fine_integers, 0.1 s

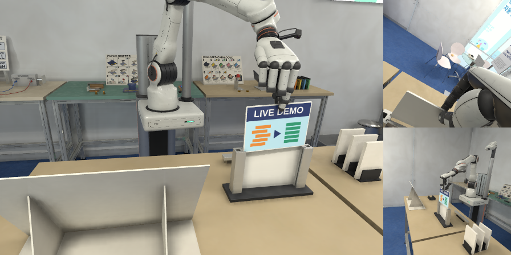R 666 242 309, 10 1 -99, 97 -21 10, 0, tips 21 55 176, 24 73 178, 9 64 89, -14 60 80, -31 60 72. Base. Camera 1264 -207 502, -89 27 -36, 28 96 3
66575,24224,30938,23922,19378,1330,0,2102,5512,17565,2360,7299,17797,936,6358,8872,-1440,5996,7974,-3115,5958,7231,0,0,0

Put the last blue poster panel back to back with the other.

66474,24279,30932,23837,19442,1231,32,2627,9144,15917,3156,3627,15906,936,6358,8858,-1469,6034,7928,-3046,5913,7259,-5,7,0
